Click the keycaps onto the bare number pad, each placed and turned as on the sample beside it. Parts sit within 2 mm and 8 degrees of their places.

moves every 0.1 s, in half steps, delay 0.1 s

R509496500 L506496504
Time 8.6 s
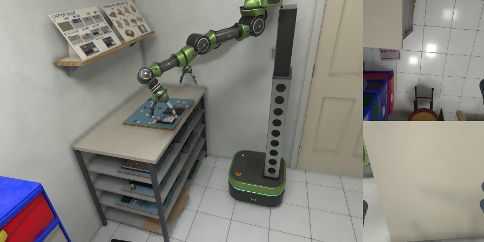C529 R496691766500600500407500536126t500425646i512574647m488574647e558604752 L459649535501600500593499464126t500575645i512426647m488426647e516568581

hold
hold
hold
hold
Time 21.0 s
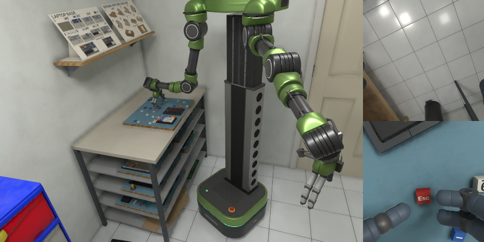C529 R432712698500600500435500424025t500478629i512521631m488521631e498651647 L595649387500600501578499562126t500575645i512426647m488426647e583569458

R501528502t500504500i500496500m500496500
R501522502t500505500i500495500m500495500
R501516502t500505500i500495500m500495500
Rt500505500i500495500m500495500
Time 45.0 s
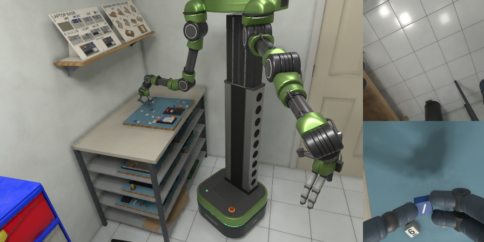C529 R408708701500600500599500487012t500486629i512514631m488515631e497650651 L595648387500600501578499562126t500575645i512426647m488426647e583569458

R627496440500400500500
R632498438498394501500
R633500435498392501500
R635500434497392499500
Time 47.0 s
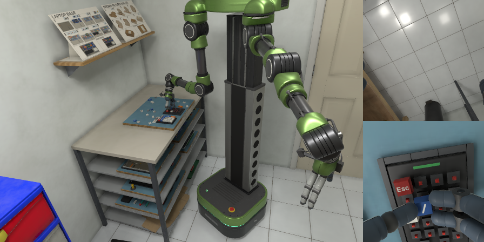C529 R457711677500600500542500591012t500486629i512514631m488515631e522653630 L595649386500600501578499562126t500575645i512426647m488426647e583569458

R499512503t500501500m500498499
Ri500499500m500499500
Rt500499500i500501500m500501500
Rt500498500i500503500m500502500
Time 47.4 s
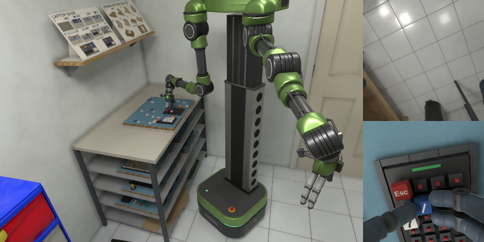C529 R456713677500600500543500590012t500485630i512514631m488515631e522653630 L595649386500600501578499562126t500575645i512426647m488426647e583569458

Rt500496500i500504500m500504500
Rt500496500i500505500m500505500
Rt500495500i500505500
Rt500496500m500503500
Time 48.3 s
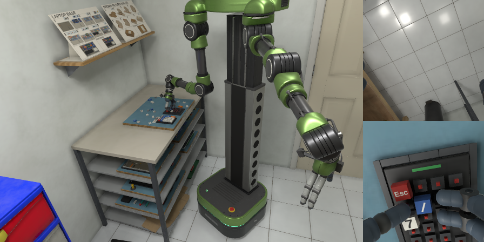C529 R456713677500600500543500590026t500478630i512521631m488521631e522653630 L595649386500600501578499562126t500575645i512426647m488426647e583569458

R507476519518500491500
R511484528522500489500
R511496526
R507506519511500495500
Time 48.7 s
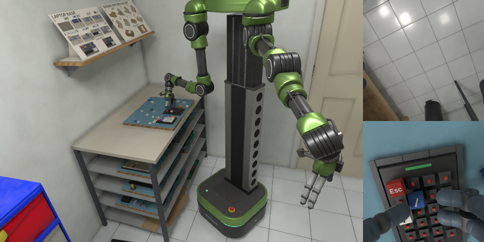C529 R457709679504600508543491590026t500478630i512521631m488521631e523653630 L595649386500600501578499562126t500575645i512426647m488426647e583569458

R503516510
R502526504
R501532502
R502536504
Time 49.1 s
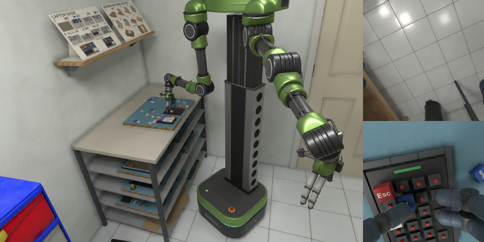C529 R458711681506599513542486589025t500479628i512521631m488521631e523653630 L595649386500600501578499562126t500575645i512426647m488426647e583569458

R503534505t500497503
R504526507t500495505
R504506509t500494507
R504488509502500499500t500492508
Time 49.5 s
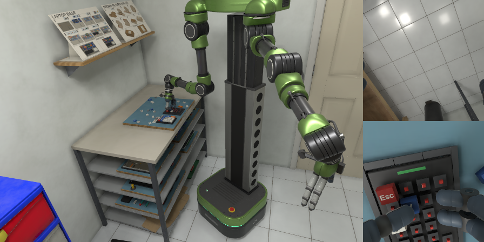C529 R458712680505599512542487590022t500483624i512521631m488521631e523653630 L595649386500600501578499563126t500575645i512426647m488426647e583569458

R503476512504496505500t500492509
R500474513510488511500t500493507
R491476522518470518500t500495504
R484482535524448522500t500499500
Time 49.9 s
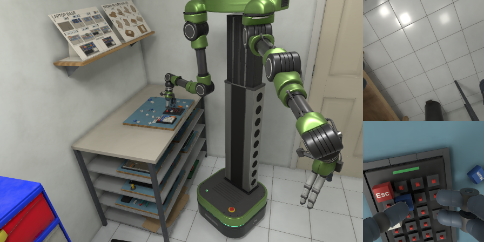C529 R458710682503599514541486590029t500475632i512521631m488521631e524653629 L594648387500600501578499562126t500575645i512426647m488426647e583569458

R474486555530420521500t500503497
R464490571537400516500t500504496
R456492584542386508500
R454494587547382500500
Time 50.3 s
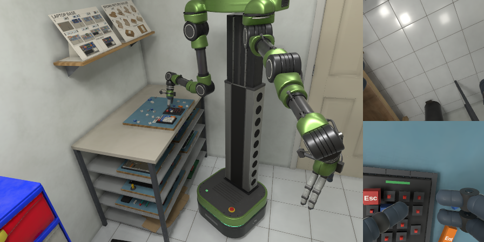C529 R454707689485595527509474596028t500476631i512521631m488521631e523653630 L595649386500600501578499562126t500575645i512426647m488426647e583569458

R452496588547382491500
R452496588544382481500
R452498588538382468500
R450500589531384458500
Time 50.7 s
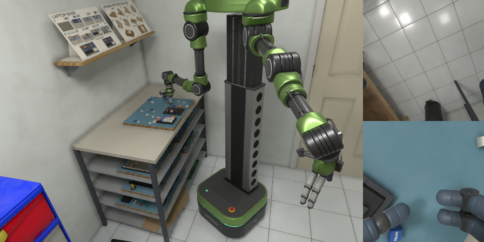C529 R445706705466588534444452568026t500478629i512521631m488521631e514653639 L595648387500600501578499562126t500575645i512426647m488426647e583569458

R449502592520384450500
R447504593511384446500
R447504593507382445500
R449504592506380448500
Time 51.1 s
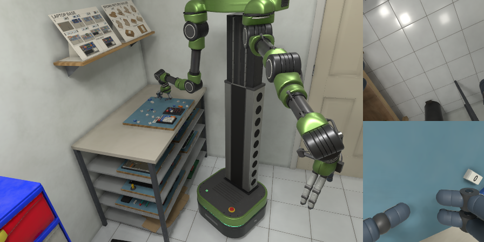C529 R438706717469592525409464521026t500478629i512521631m488521631e503652649 L595649386500600501578499562126t500575645i512426647m488426647e583569458

R451504591504378454500
R451504591504378458500
R451504591501378462500
R451504591499376467500
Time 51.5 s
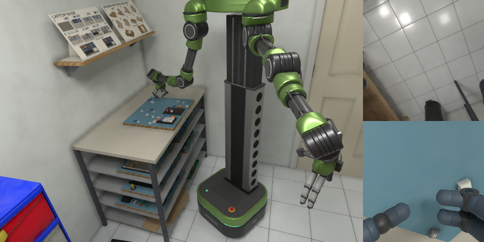C529 R429707733485598509413491451026t500478629i512521631m488521631e486645664 L595648387500600501578499562126t500575645i512426647m488426647e583569458

R451504591500376473500
R452506588499378480500
R458514578499392485500
R467524565497412490500
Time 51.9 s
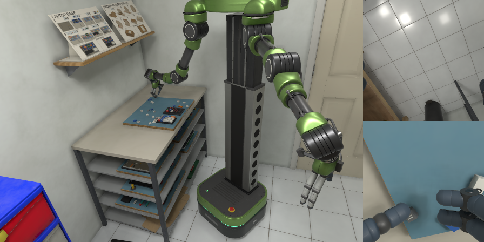C529 R423708745496600502455500411026t500478629i512521631m488521631e480640671 L595648387500600501578499562126t500575645i512426647m488426647e583569458

R478522542499442494500
hold
R497506508
hold
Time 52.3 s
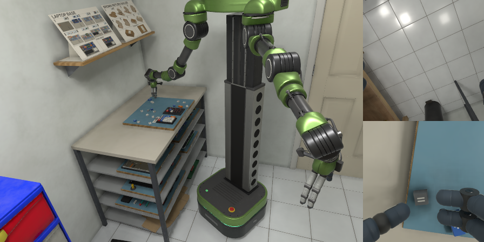C529 R418711753501600500494500400026t500478629i512521631m488521631e476635677 L595648387500600501578499562126t500575645i512426647m488426647e583569458

hold
hold
hold
hold
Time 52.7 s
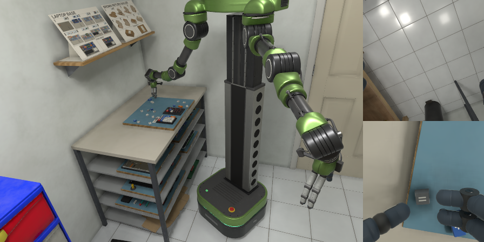C529 R418711753500600500494500400026t500478629i512521631m488521631e477636677 L595648387500600501578499562126t500575645i512426647m488426647e583569458

hold
R502500499
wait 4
R500512504
R500524504
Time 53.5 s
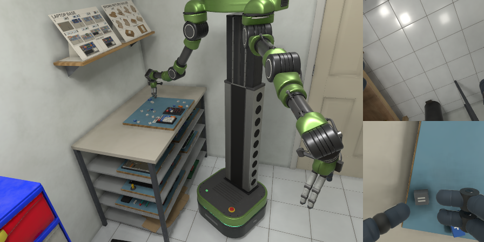C529 R419711753500600500494500400026t500478629i512521631m488521631e477636676 L595648387500600501578499562126t500575645i512426647m488426647e583569458

R500530504498500501500
R499530503t500504500i500495499m500495499
R501522502t500505500
R501516502t500505500i500495500m500495500
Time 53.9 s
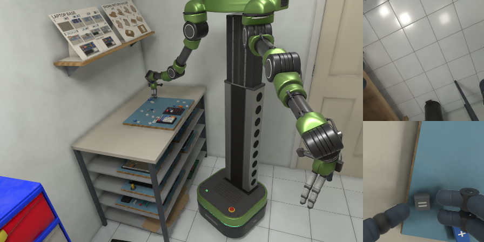C529 R418715753500600500494500400025t500478629i512521631m488520631e476634678 L595648387500600501578499562126t500575645i512426647m488426647e583569458

Rt500505500i500495500m500495500
Rt500505500i500495500m500495500
R501500502t500502499i500499499m500499499
R500496500t500502498i500499499m500498499
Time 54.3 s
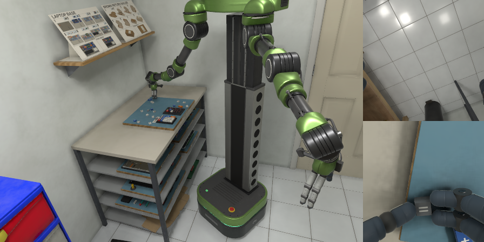C529 R418717754500600500494500400013t500484630i512514631m488514631e475634679 L595648387500600501578499562126t500575645i512426647m488426647e583569458

R500492500t500502498i500499499
R502484499t500503499i500497499m500497499
R504466498504504503500
R507450492507512505500
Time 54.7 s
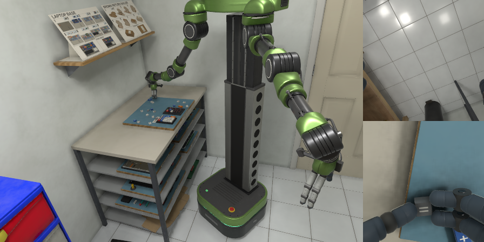C529 R418716753500600500494500400012t500485629i512514630m488514630e475634678 L595648387500600501578499562126t500575645i512426647m488426647e583569458

R514448480509530509500
R522456463507552510500
R533472444507578514500
R538484428508598521500
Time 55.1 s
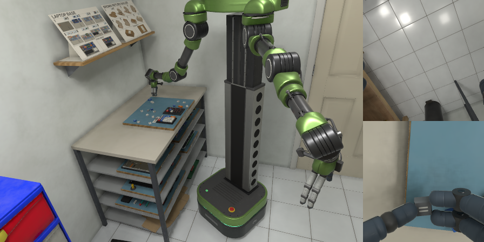C529 R420709751496600504481503402012t500485629i512514630m488514630e480639673 L595648387500600501578499562126t500575645i512426647m488426647e583569458

R543492419506612526500
R545494415503618530500
R547494415501620533500
R549496414497620535500
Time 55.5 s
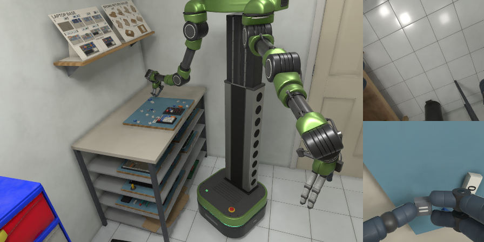C529 R425706739487598512431500427012t500485629i512514630m488514630e485645664 L595648387500600501578499562126t500575645i512426647m488426647e583569458

R549496414494618543500
R549494414492618548500
R549494414489616554500
R549494414486614558500
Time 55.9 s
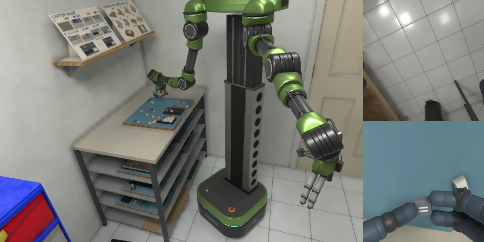C529 R432705725477594523403480483012t500485629i512514630m488514630e495649655 L595648387500600501578499562126t500575645i512426647m488426647e583569458

R549496414477610558500
R549496414469608555500
R547498415458608547500
R546502417450608540500
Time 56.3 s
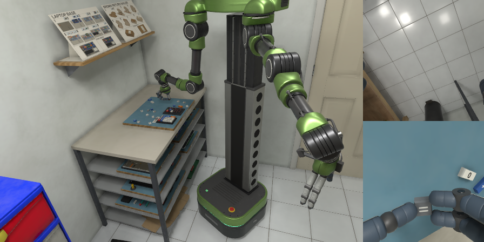C529 R439704711465588533422453542012t500485629i512514630m488514630e509653643 L595649386500600501578499562126t500575645i512426647m488426647e583569458

R545504418443608528500
R543506419436610516500
R541508420434612501500
R539512421433612486500
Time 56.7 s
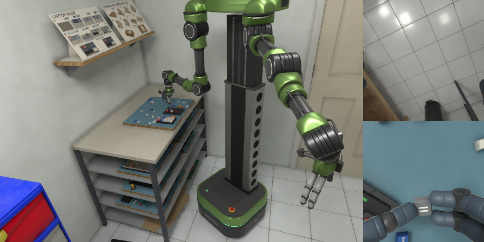C529 R447705696469591527478465591012t500485629i512514630m488514630e519653634 L595649386500600501578499562126t500575645i512426647m488426647e583569458

R533520431437602471500
R526524445444584458500
R516520465461554466500
R509512482478528477500
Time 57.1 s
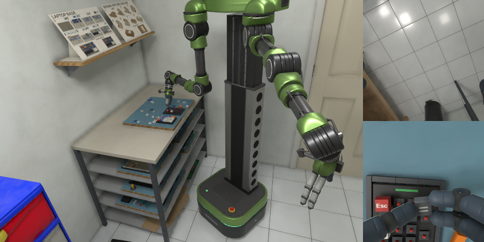C529 R452707685490599509523493597012t500485629i512514630m488514630e519653634 L595649386500600501578499562126t500575645i512426647m488426647e583569458

hold
R501500502496504497500
R501500502
hold
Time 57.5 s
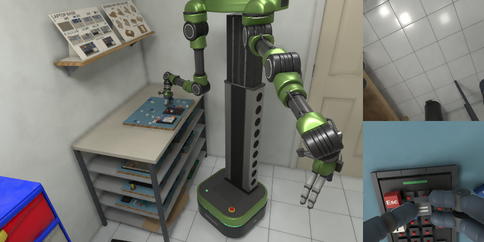C529 R453709683500600500535500594012t500485629i512514630m488514630e517653636 L595648387500600501578499562126t500575645i512426647m488426647e583569458

hold
R502506504
R502512504
R502520504
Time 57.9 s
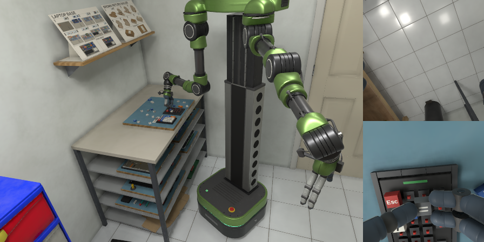C529 R454709683500600500535500594012t500485629i512514630m488514630e517653636 L595649386500600501578499562126t500575645i512426647m488426647e583569458

R501522502
R499518503
R499512503t500502499i500498499m500498499
Rt500501500i500499500m500499500
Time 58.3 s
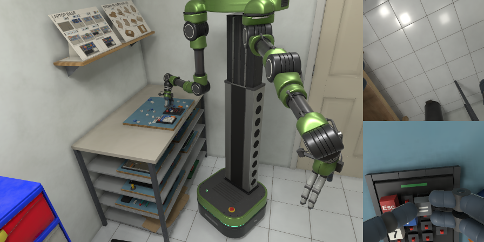C529 R454712683500600500535500594012t500485629i512514630m488514630e517653636 L595649386500600501578499562126t500575645i512426647m488426647e583569458

Rt500499500i500501500m500501500
Rt500498500i500502500m500502500
Rt500496500i500504500m500504500
Rt500495500i500505500m500505500
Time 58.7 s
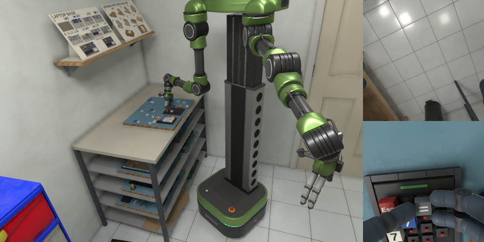C529 R454713683500600500535500594015t500484629i512515631m488515631e517653636 L595649387500600501578499562126t500575645i512426647m488426647e583569458

Rt500495500i500505500m500505500
hold
hold
hold
R501498502
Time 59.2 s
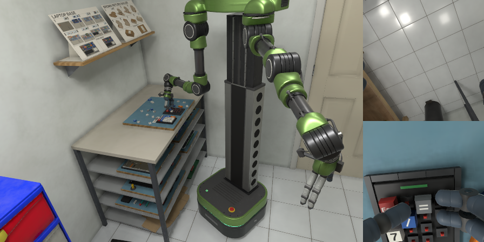C529 R454713683500600500535500594025t500478629i512521631m488521631e517653636 L595649386500600501578499562126t500575645i512426647m488426647e583569458

R502488504505502497500
R502478508512502497500
R506478522519500493500
R510484531522500491500
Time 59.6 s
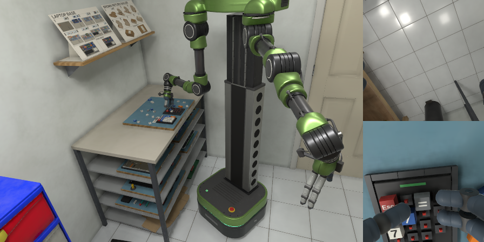C529 R454710684502600505536495593026t500478629i512521631m488521631e518653635 L595649387500600501578499562126t500575645i512426647m488426647e583569458

R510496529519500493500
R507506519
R503516510
R502526504
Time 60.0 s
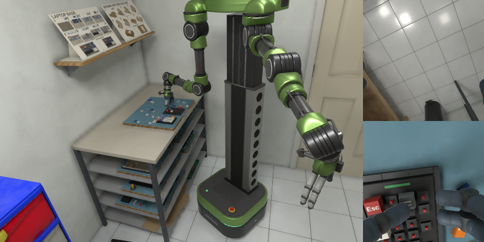C529 R455710687505599513536486592026t500478629i512521631m488521631e518653635 L595649386500600501578499562126t500575645i512426647m488426647e583569458

R501530502
R501534502
R500532504t500497503
R501526506t500496505
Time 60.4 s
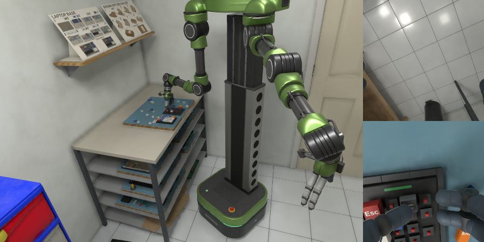C529 R455712686504599513535487593022t500482625i512521631m488521631e518653635 L595649386500600501578499563126t500575645i512426647m488426647e583569458

R502506508t500494507
R503486510t500492508
R501476506506496504500t500491509
R496474500510488511500
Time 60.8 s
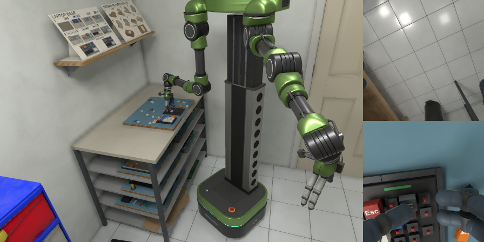C529 R455711687504599513535487593024t500479628i512521631m488521631e518653635 L595649386500600501578499562126t500575645i512426647m488426647e583569458

R480478487514470515500t500495504
R465482475516448519500t500499500
R445488465518422518500t500503497
R429492459519400515500t500504496
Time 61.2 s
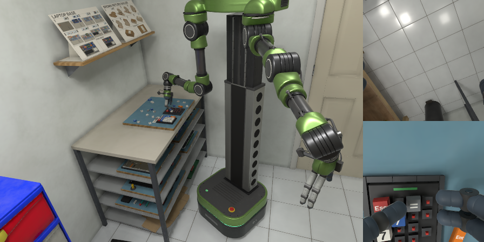C529 R451707685493598520520482596030t500474633i512521631m488521631e521653633 L595648387500600501578499562126t500575645i512426647m488426647e583570458

R418496455523388515500
R413496454528382515500
R412496452529382515500
R414494451532382511500
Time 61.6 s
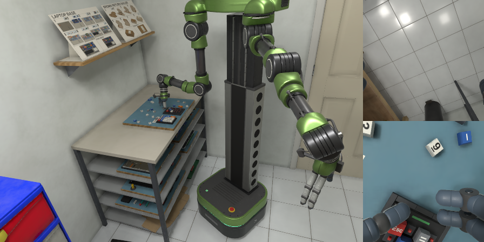C529 R438707678472593523465468588026t500478629i512521631m488521631e520653635 L595648387500600501578499562126t500575645i512426647m488426647e583569458

R414494451534382506500
R412496452536384500500
R409498451537384493500
R407498452536386487500
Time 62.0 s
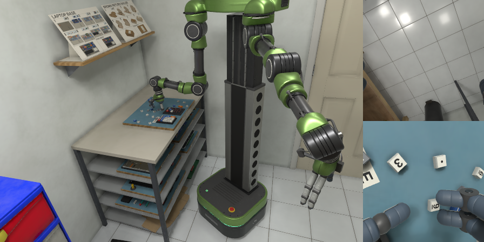C529 R424706670457589517422454543026t500478629i512521631m488521631e516653638 L595649386500600501578499562126t500575645i512426647m488426647e583569458

R407500452536386482500
R407500452535386476500
R407504452532386466500
R405504451529384455500
